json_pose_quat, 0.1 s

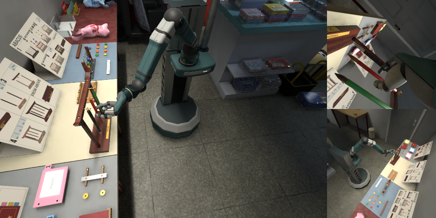R 461 -609 984, -2 -100 0, 100 -2 6, 12, tips 14 29 124, 19 66 125, 7 45 63. Base. Camera 944 -454 1576, -57 19 -80, 26 96 4
{"arm": {"position": [0.461, -0.609, 0.984], "rotation": [0.511, 0.518, 0.480, -0.490], "gripper": 0.012, "thumb": [0.014, 0.029, 0.124], "index": [0.019, 0.066, 0.125], "middle": [0.007, 0.045, 0.063]}, "base": [0.000, 0.000, 0.000]}

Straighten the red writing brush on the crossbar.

{"arm": {"rotation": [0.511, 0.519, 0.479, -0.490], "gripper": 0.011, "thumb": [0.014, 0.030, 0.124], "index": [0.018, 0.066, 0.126], "middle": [0.006, 0.045, 0.069]}, "base": [0.000, 0.000, 0.001]}
